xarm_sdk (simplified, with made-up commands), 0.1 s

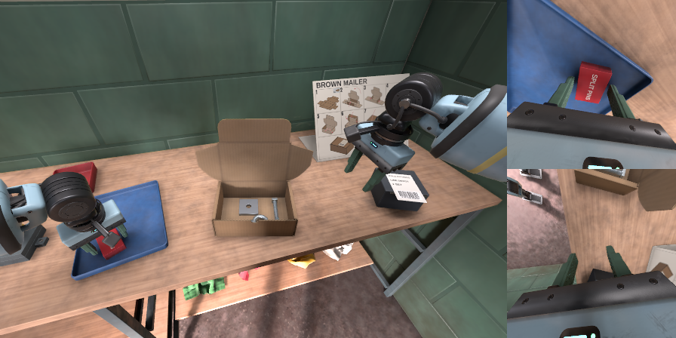R 559 -255 176, 9 11 -99, 90 41 13, 54. L 479 375 24, 16 15 -98, -69 73 0, 62. Base. Head 0 40. Camera 172 0 526, 77 0 -64, 0 -100 0
right.set_servo_cartesian([559.0, -255.1, 175.5, 172.5, -3.2, 114.7])
right.set_gripper_position(416)
left.set_servo_cartesian([478.8, 374.5, 24.4, -179.9, 12.5, -136.6])
left.set_gripper_position(482)
base.move(0.0, 0.0, 0.0)
head.move(0.1, 40.0)

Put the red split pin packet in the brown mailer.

right.set_servo_cartesian([559.1, -255.2, 175.3, 172.5, -3.3, 114.7])
left.set_servo_cartesian([478.2, 374.7, 25.0, -179.8, 12.5, -136.6])
left.set_gripper_position(459)
head.move(0.2, 40.0)
